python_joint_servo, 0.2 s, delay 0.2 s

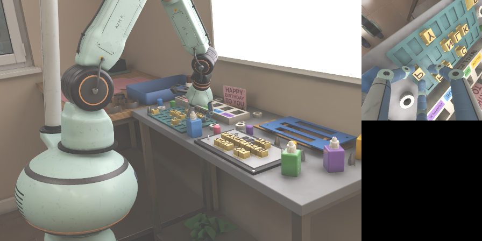R joints -1 21 126 55 33 -71, 378 118 36, 5 44 -89, 91 34 23, 33, tips 0 -25 147, 21 12 146, -21 13 147. Torso joints 259. Base. Camera -303 -1029 471, 45 84 -31, 86 -50 -9
arm.servo_j([-0.016, 0.363, 2.202, 0.953, 0.570, -1.244])
arm.gripper.move(0.033)
arm.move_thumb(0.000, -0.025, 0.147)
arm.move_index(0.021, 0.012, 0.146)
arm.move_middle(-0.021, 0.013, 0.147)
torso.move(0.259)
base.move(0.000, 0.000, 0.000)

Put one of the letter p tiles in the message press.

arm.servo_j([-0.017, 0.365, 2.203, 0.957, 0.567, -1.248])
arm.gripper.move(0.024)
arm.move_thumb(0.000, -0.020, 0.147)
arm.move_index(0.018, 0.010, 0.147)
arm.move_middle(-0.016, 0.009, 0.147)
